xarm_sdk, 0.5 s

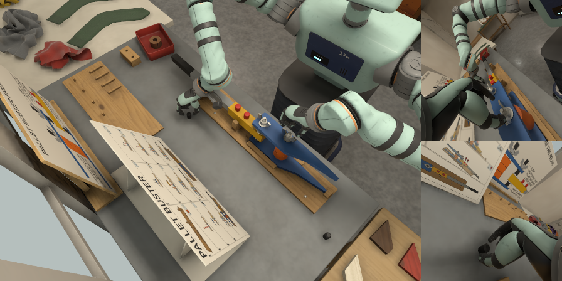R 555 -253 876, 0 0 -100, 70 -71 0, 16, tips 13 20 104, 13 60 106, 5 36 62. L 464 64 1016, 0 0 -100, -2 100 0, 21, tips 13 -16 105, 13 -63 105, 5 -37 62. Base. Camera 898 191 1669, -35 -35 -87, -69 73 -1
right.set_servo_cartesian([554.8, -253.0, 875.7, -179.8, 0.0, 44.5])
right.set_gripper_position(167)
right.move_thumb(12.5, 19.5, 104.3)
right.move_index(12.8, 59.5, 105.6)
right.move_middle(5.1, 36.4, 62.3)
left.set_servo_cartesian([463.8, 64.3, 1015.8, -179.9, 0.2, -178.7])
left.set_gripper_position(225)
left.move_thumb(12.5, -15.8, 104.6)
left.move_index(12.9, -62.9, 105.5)
left.move_middle(4.9, -36.5, 62.2)
base.move(0.0, 0.0, 0.0)

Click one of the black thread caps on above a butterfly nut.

right.set_servo_cartesian([554.8, -253.5, 869.5, -179.7, 0.0, 44.6])
right.set_gripper_position(39)
right.move_thumb(12.7, 27.2, 104.4)
right.move_index(12.9, 48.7, 105.7)
right.move_middle(5.2, 36.6, 61.9)
left.set_servo_cartesian([463.6, 64.2, 1016.0, -179.8, 0.2, -178.7])
left.set_gripper_position(221)
left.move_thumb(12.8, -16.0, 104.6)
left.move_index(12.8, -63.4, 105.2)
left.move_middle(4.9, -36.5, 62.3)
base.move(0.1, -0.1, 0.0)
